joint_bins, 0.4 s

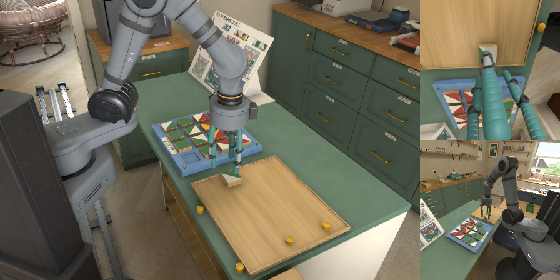R joints 27 44 17 123 -12 47 7, 294 -347 64, 0 1 -100, -100 1 0, 60. Torso joints 733. Base. Camera -411 -568 671, 76 29 -58, 36 -93 0

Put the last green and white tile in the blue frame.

135 128 140 122 132 121 123 120 128 128 128 128
